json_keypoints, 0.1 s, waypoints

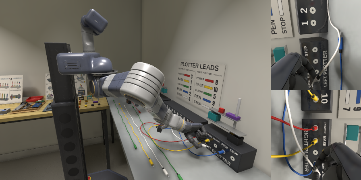R 489 -403 72, 35 -66 -67, 90 42 5, 1, tips 16 35 106, 19 57 108, 7 45 63, -10 43 56, -22 42 51. L 488 231 71, 32 71 -63, -92 39 -3, 2, tips 17 -34 107, 18 -57 108, 7 -46 63, -10 -44 55, -23 -42 51. Base. Camera 41 -814 486, 29 92 -27, 95 -30 -1
{"right": {"points": [447.6, -323.8, 152.1, 479.8, -407.0, 71.1, 498.7, -398.1, 72.2], "thumb": [16.3, 35.1, 106.1], "index": [19.2, 57.1, 108.0], "middle": [6.6, 44.9, 62.8], "ring": [-10.1, 43.1, 55.8], "little": [-21.8, 41.6, 51.1]}, "left": {"points": [449.4, 146.1, 146.3, 477.6, 235.6, 70.6, 497.8, 227.0, 71.2], "thumb": [17.1, -34.3, 106.5], "index": [18.5, -56.7, 107.9], "middle": [6.5, -45.7, 62.6], "ring": [-10.5, -43.6, 55.0], "little": [-22.5, -42.4, 50.8]}, "base": [0.0, 0.0, 0.000]}

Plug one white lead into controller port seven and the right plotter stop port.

{"right": {"points": [434.9, -347.7, 156.3, 484.1, -419.0, 72.5, 500.5, -406.4, 74.0], "thumb": [20.3, 56.1, 93.1], "index": [23.2, 37.1, 94.0], "middle": [6.6, 44.8, 62.9], "ring": [-10.2, 43.4, 55.6], "little": [-21.4, 41.5, 51.1]}, "left": {"points": [429.1, 103.2, 148.0, 477.2, 182.0, 70.7, 493.4, 170.3, 71.4], "thumb": [18.6, -43.7, 101.7], "index": [20.5, -48.0, 103.1], "middle": [6.5, -45.7, 62.7], "ring": [-9.7, -43.1, 55.5], "little": [-22.1, -42.3, 51.1]}, "base": [-0.1, 0.4, 0.000]}
